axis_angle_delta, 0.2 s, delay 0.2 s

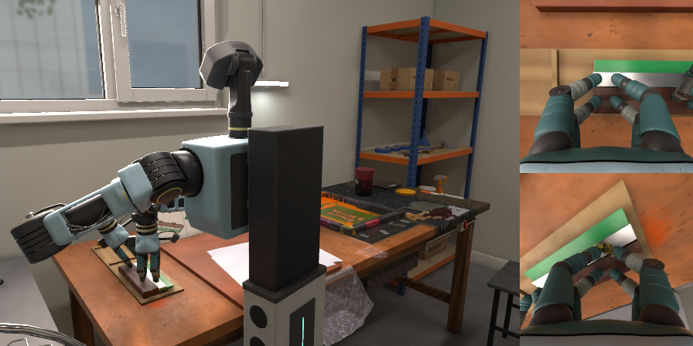R 283 153 49, 0 1 -100, -76 65 0, 13, tips 19 -14 131, 19 15 132, -19 13 131, -19 -13 131. L 413 136 54, -7 -46 -88, -99 16 0, 11, tips 19 14 131, 19 -14 131, -19 -14 131, -19 13 131. Base. Camera -648 698 574, 66 -73 -21, -74 -67 0

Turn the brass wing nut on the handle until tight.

right position: -0.2 0.2 2.3; rotation: 0.01 0.00 1.00 34.9; gripper: 0.0; thumb: 0.4 0.7 -0.2; index: 0.0 -1.4 -0.5; middle: 0.0 0.0 0.0; ring: 0.0 0.0 0.0
left position: 0.2 0.2 0.9; rotation: -0.39 0.48 0.78 0.4; gripper: 1.2; thumb: 0.0 0.0 0.0; index: 0.0 0.0 0.0; middle: 0.0 -0.2 0.1; ring: 0.0 0.7 0.3
base: 0.0 0.0 0.0
